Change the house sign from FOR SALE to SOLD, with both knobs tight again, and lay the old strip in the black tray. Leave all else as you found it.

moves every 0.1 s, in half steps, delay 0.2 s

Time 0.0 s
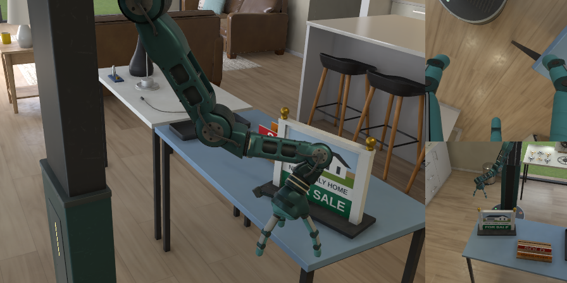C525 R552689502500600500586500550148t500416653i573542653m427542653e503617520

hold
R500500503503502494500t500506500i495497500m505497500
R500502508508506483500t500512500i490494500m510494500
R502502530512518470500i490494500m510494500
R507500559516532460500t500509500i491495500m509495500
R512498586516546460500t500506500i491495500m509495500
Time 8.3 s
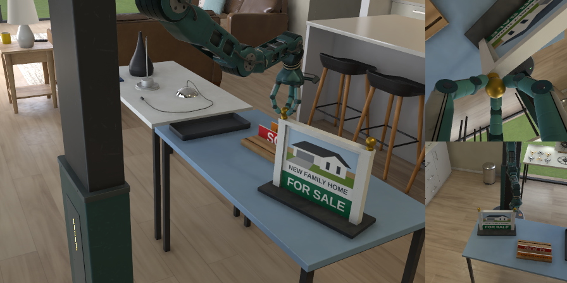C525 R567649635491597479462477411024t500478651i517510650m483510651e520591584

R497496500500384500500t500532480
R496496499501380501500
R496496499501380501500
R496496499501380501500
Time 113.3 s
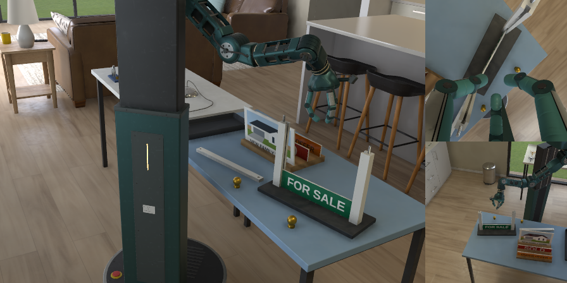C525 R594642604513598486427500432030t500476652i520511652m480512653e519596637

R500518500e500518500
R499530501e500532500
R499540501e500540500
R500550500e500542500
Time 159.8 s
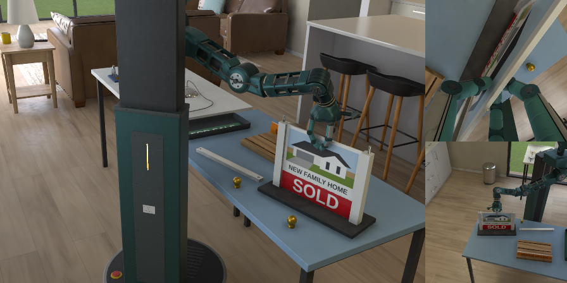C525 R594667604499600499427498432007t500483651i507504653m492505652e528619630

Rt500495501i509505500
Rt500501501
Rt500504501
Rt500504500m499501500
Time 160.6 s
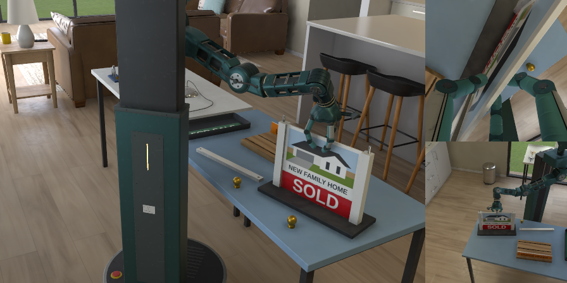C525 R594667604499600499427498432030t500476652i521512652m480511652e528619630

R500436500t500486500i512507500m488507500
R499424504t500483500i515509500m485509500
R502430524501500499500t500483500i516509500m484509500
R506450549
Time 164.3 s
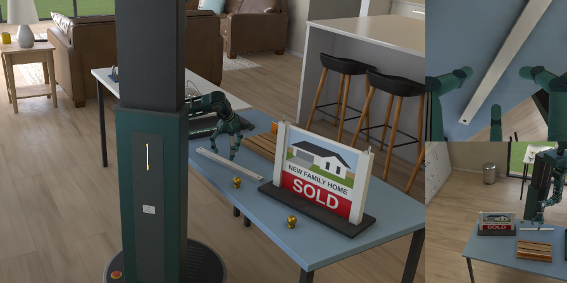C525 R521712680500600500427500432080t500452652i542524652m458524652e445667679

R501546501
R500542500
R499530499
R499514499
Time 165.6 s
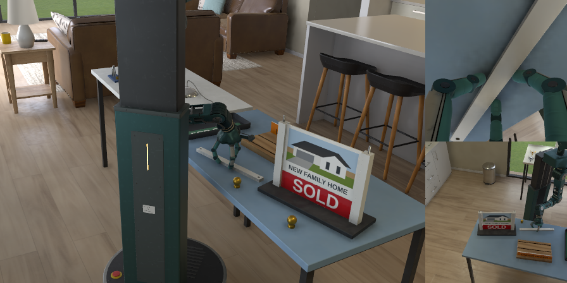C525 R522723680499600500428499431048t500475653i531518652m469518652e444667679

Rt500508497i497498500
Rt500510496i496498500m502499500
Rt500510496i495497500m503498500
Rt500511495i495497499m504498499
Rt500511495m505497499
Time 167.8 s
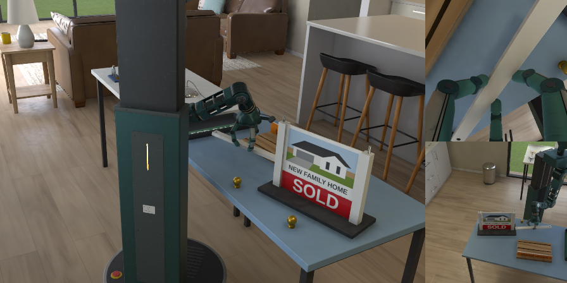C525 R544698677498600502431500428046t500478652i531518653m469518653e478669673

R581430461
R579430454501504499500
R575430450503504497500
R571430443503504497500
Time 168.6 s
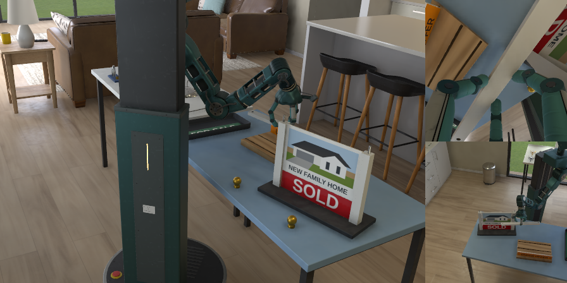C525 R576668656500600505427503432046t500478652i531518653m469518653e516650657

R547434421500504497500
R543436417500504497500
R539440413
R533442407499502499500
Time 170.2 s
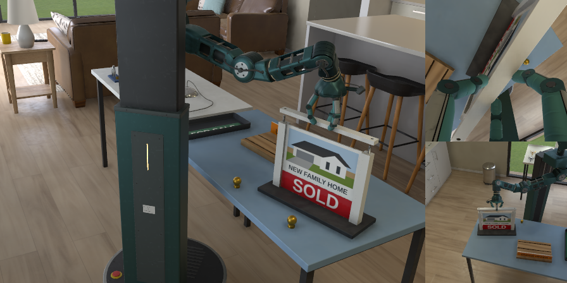C525 R595646605499600500428499431046t500478652i531518653m469518653e532609628

R499502501499500501500
R499504501
R499504501497500503500
R500504500
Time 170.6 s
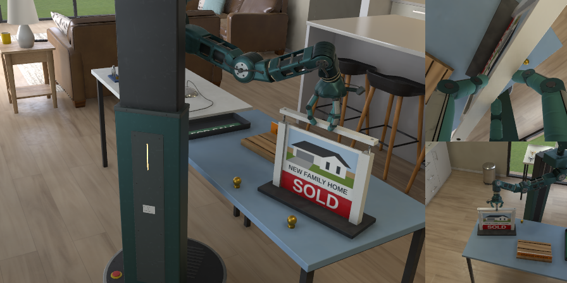C525 R595647605498600499428498431046t500478652i531518653m469518653e532609629

R500502500497502503500
R499504501497502503500
R499504501
R499506501499500501500
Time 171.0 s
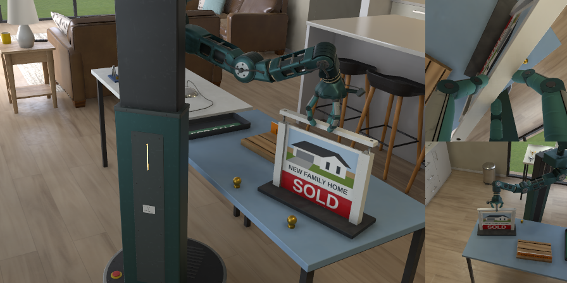C525 R595648605496600498427496432046t500478652i531518653m469518653e532609629

R499508499
R500508500
R500506500
hold
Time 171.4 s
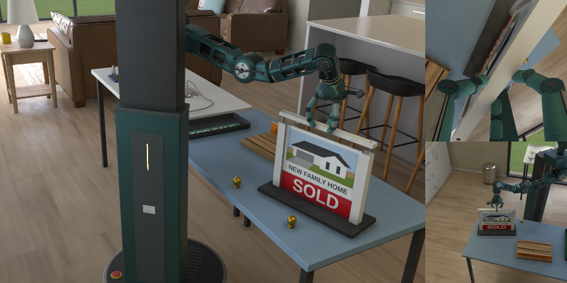C525 R595649605496600497427495432046t500478652i531518653m469518653e532610630

hold
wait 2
R497510500
R497522500
R500526500
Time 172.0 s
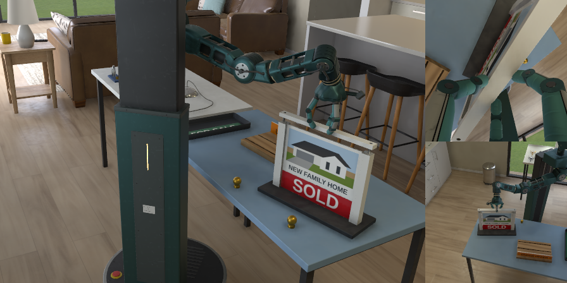C525 R595651605496600497427495432046t500478652i531518653m469518653e532611630

R500520500
R500512500
hold
hold
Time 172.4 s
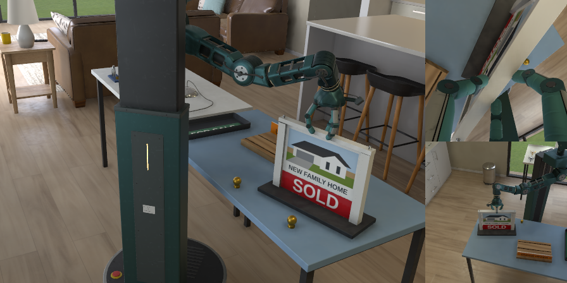C525 R595655605495600497427495432046t500478652i531518653m469518653e531613630

hold
Rt500483500i514508500m486508500
Rt500481499i518510500m482510500
Rt500482498i518511500m482511500
Rt500492499i508505499m492505499
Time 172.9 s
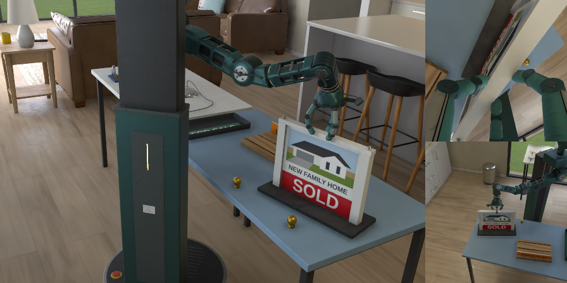C525 R595655604496600497427495432056t500472652i535520653m465520653e531613630

Rt500502501i498499499m502499499
Rt500505502i495497500m505497500
Rt500505501i495497500m505497500
hold
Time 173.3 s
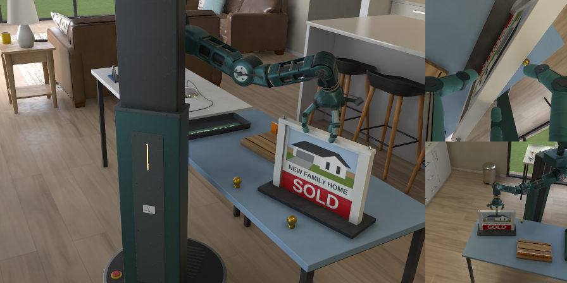C525 R595655605496600497427495432080t500461652i546527653m454527653e531613630

hold
Rt500501500
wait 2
R500484500t500502500i495497500m505497500
R500468503494504500500i490494500m510494500
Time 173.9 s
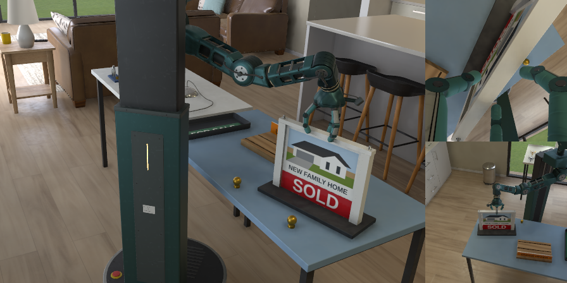C525 R595655605496600497427495432072t500465652i542524653m458524653e531613630

R505462515479516502500i489494500m511494500
R509468534462524505500i493496500m507496500
R516478562447516510500t500509498i490494497m510494497
R522488584438502516500t500500501i498499499m502499499
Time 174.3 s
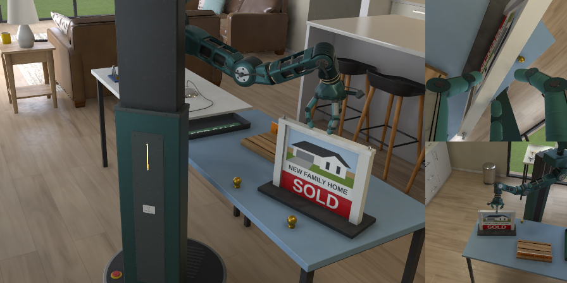C525 R596648607493598483421484441056t500467652i533519653m467519653e534616636

R523500601441482519500t500504499i493496498m507496498
R520508607447466521500t500495501i501500501m499500501
R514518601454454520500
R511522599459448517500
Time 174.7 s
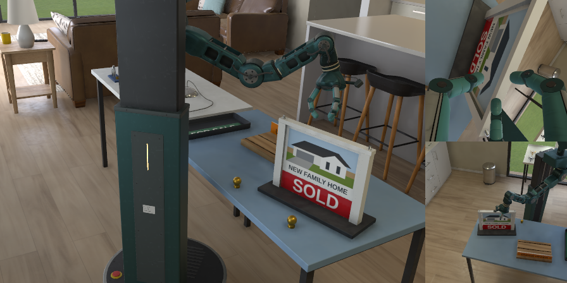C525 R600647626486582444431452447045t500470652i527516651m473515651e539623660

R507526592465444514500
R502528588469440512500
R499530579473438511500
R495530572476438508500
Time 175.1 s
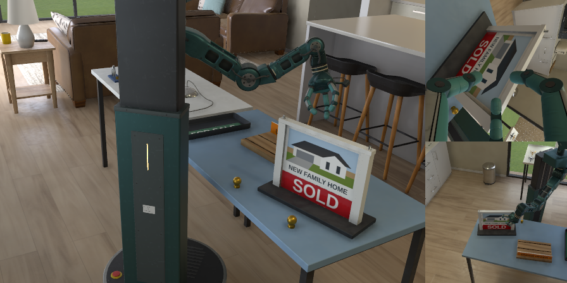C525 R603652645506563422461430440050t500467652i529517652m471516652e534634677

R491530565479436508500
R488532560480436506500
R485532554479436505500
R480534550480436503500
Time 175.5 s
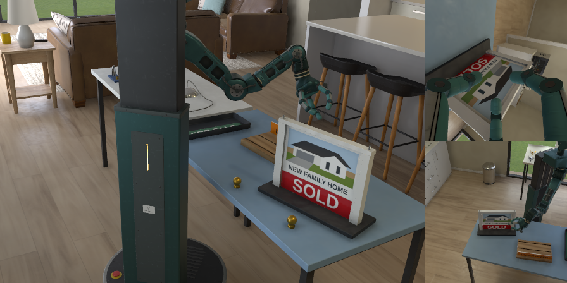C525 R602658659540551424493419442050t500467652i529517652m471517652e522647684

R477534545483434503500
R476536537483434503500
R471536531483434503500
R467536524483434503500
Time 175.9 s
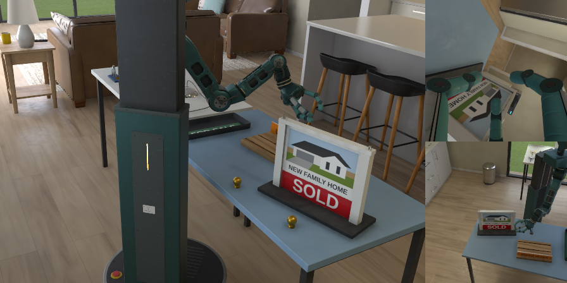C525 R599665670571543445520412457050t500467652i529517652m471517652e506659683

R462536517484434502500
R459536511484434502500
R455536504484434502500
R450538497484434502500
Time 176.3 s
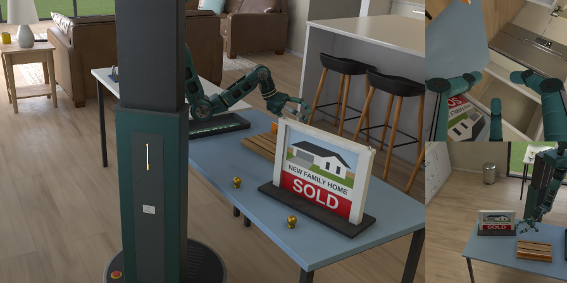C525 R591673675589540479537409482050t500467652i529517652m471517652e489666678

R443538487483434503500
R439538481482434505500
R431540471480434506500
R427542461480434506500
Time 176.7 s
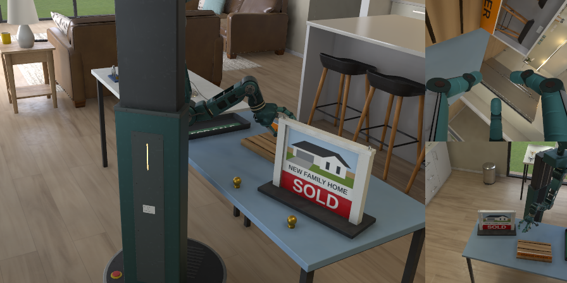C525 R579681674589543518541410512050t500467652i529517652m471517652e477669673

R421542453478436509500
R419540446476440511500
R421538441474448513500
R422536437472454515500
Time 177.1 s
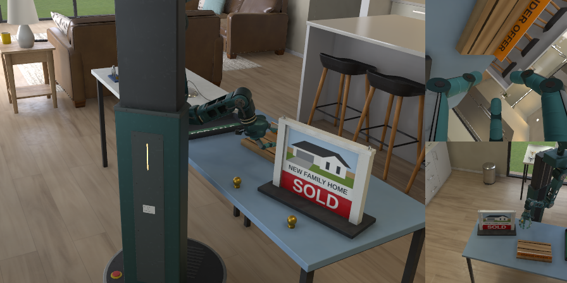C525 R562690665570553548534416543050t500467652i529517652m471517652e473669671

R422536434469458518500
R423536433468462519500
R427536431464466524500
R432538433461470529500
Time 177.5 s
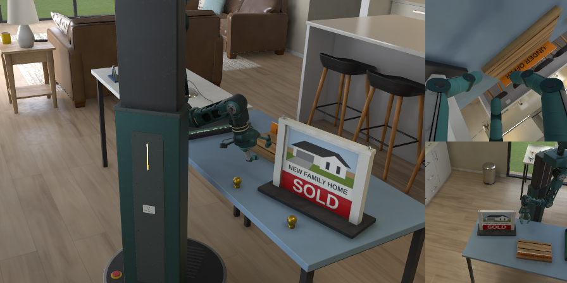C525 R545698652547570554525431568050t500467652i529517652m471517652e473669669

R440540438457476537500
R450540448456482538500
R469534466463490534500
R485526483474496525500
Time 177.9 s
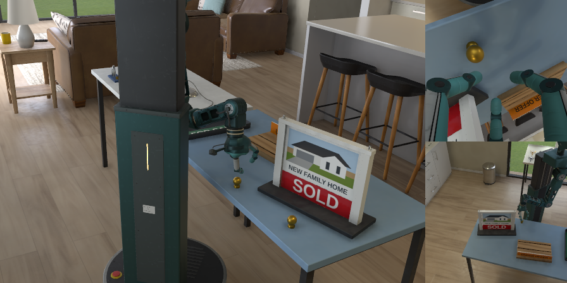C525 R531706638519591537524459588050t500467652i529517652m471517652e474669668

R497514494
R501506499496500504500
hold
hold
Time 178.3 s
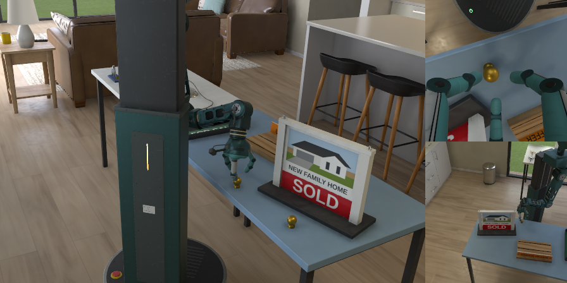C525 R529710636507596527527472592050t500467652i529517652m471517652e475669669

R501518501499500499500t500503500i498499500m502499500
R501538501t500504499i496498499m504498499
R501546501t500514495i483490493m517490493
R500540500t500502500i498499500m502499500
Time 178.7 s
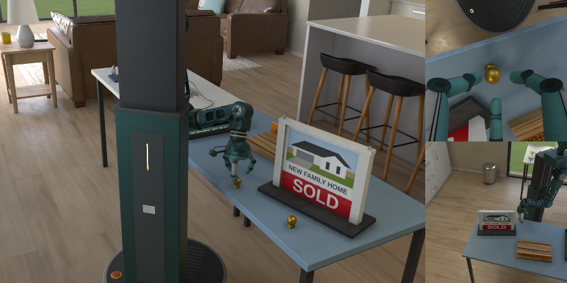C525 R529714636507596526527473592046t500469652i527516652m473516652e474669670

R500526500t500508498i490494497m510494497
Rt500494503i507504504m493504504
hold
Ri507504503m493504503
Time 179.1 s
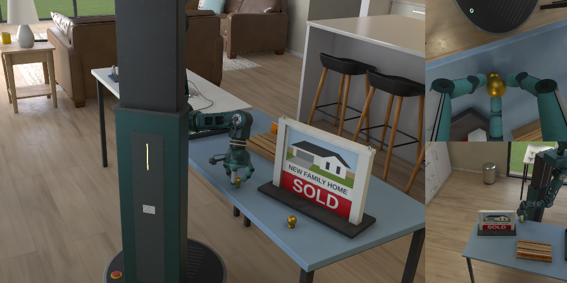C525 R529720636508596526527473592030t500476651i520511650m480511650e473669670

Rt500502501i499500501m500500501
Rt500505500i496498500m504498500
Rt500506500i495497500
Rt500506500i495497500m505497500
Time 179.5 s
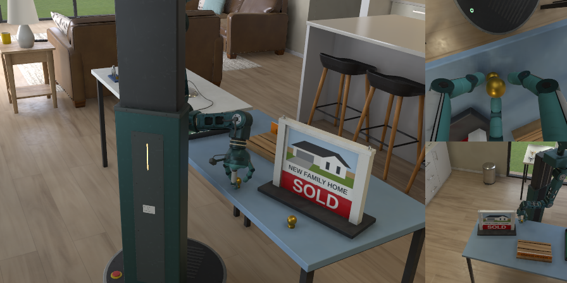C525 R529720636508596526527473592037t500474653i523514653m476514653e473669670

Rt500504498i495497498m504498498
Rt500512495i485491493m515491493
Rt500515493i481489490m518489490
Rt500516493i480489489m519489490
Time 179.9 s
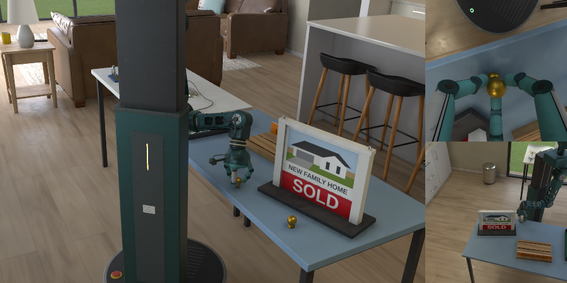C525 R529720636508596526527473592027t500479652i519511652m481511652e473669670

Rt500516493i479488488m520488489
Ri480488489
Rt500515493i481489489m519489490
R500496500t500514494i482489490m518490491
R500486500i482490490m517490491
R500476500t500513494
R500472500i483490491m516490491
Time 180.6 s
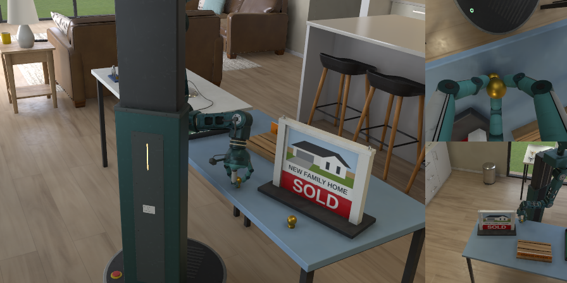C525 R529719636508596526527473592025t500480652i518510652m482510651e473669670

R500472500
R500482500i484491492m516491492
Rt500512495
hold
